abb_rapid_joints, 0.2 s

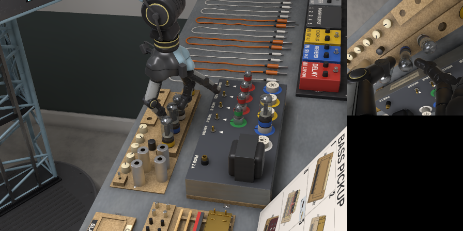R joints -13 44 8 107 -11 30 -57, 664 209 85, 0 0 -100, 9 100 0, 39, tips 0 -32 176, 30 124 157, 0 30 178, -30 124 157. Torso joints 666. Camera 1507 -495 867, -62 52 -59, 68 73 -7
MoveAbsJ [-13.2,44.2,7.6,106.9,-10.5,29.6,-56.9], vmax, fine, tool0;
g_MoveTo 38.9;
Set_thumb [0.0,-32.3,176.0];
Set_index [30.3,124.3,157.0];
Set_middle [0.0,29.9,178.1];
Set_ring [-30.3,124.3,157.1];
Set_torso [666.0];

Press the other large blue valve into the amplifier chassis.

MoveAbsJ [-13.2,44.4,7.5,107.0,-10.6,29.2,-56.9], vmax, fine, tool0;
g_MoveTo 23.9;
Set_thumb [0.0,-25.5,176.0];
Set_index [30.3,124.4,156.9];
Set_middle [0.0,23.7,178.1];
Set_ring [-30.3,124.7,156.8];
